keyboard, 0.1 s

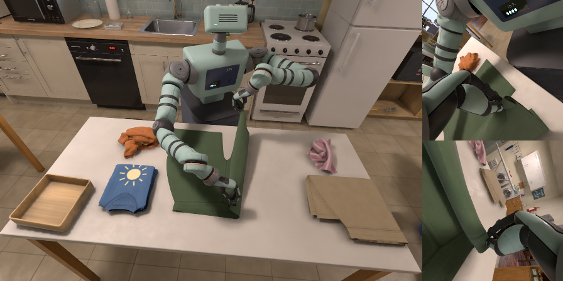R 87 710 422, 16 94 -31, 99 -17 0, 0, tips 13 41 101, 19 48 105, 4 46 104. L 152 608 848, 13 99 -1, 98 -13 -13, 0, tips 12 -30 105, 18 -41 105, 2 -40 105. Base. Camera 1610, 2 70 72, 100 -2 0

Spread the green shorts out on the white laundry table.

B -15 -24 0.7
